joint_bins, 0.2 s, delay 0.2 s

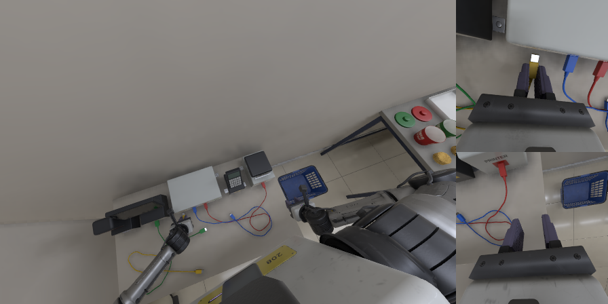R joints -26 67 -63 131 -29 -64 103, 96 -314 161, 42 -7 -91, -16 -99 0, 36. L joints 3 42 -66 105 -5 -55 67, 278 196 56, 42 -7 -91, -15 -99 0, 14. Torso joints 653. Camera 209 -26 926, 32 -17 -93, -47 -88 0

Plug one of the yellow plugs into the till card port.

128 128 128 128 128 128 128 97 130 127 129 127 130 129 126 0 128
